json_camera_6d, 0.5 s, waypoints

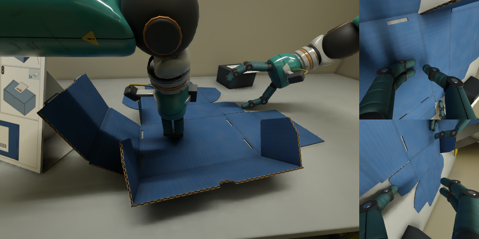R 180 -84 413, -80 39 45, -57 -73 -38, 88, tips 0 -54 146, 12 51 147, -12 51 147. L -7 6 341, 5 45 89, 9 -89 45, 13, tips 0 16 145, 12 -15 147, -12 -15 147. Base. Head -7 35. Camera 1044, 0 -82 -57
{"right": {"position": [0.180, -0.084, 0.413], "rotation": [-0.177, 0.558, -0.811, -0.570, -0.730, -0.378], "gripper": 0.088, "thumb": [0.000, -0.054, 0.146], "index": [0.012, 0.051, 0.147], "middle": [-0.012, 0.051, 0.147]}, "left": {"position": [-0.007, 0.006, 0.341], "rotation": [-0.995, -0.055, 0.079, 0.085, -0.890, 0.448], "gripper": 0.013, "thumb": [0.000, 0.016, 0.145], "index": [0.012, -0.015, 0.147], "middle": [-0.012, -0.015, 0.147]}, "base": [0.000, 0.000, 0.000], "head": [-0.131, 0.607]}

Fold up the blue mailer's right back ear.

{"right": {"position": [0.174, -0.084, 0.411], "rotation": [-0.168, 0.551, -0.818, -0.563, -0.734, -0.379], "gripper": 0.093, "thumb": [0.000, -0.059, 0.146], "index": [0.012, 0.051, 0.147], "middle": [-0.012, 0.052, 0.147]}, "left": {"position": [-0.008, 0.018, 0.346], "rotation": [-0.995, -0.057, 0.077, 0.086, -0.884, 0.460], "gripper": 0.033, "thumb": [0.000, 0.016, 0.146], "index": [0.012, -0.034, 0.151], "middle": [-0.012, -0.033, 0.151]}, "base": [0.000, 0.000, 0.000], "head": [-0.131, 0.607]}
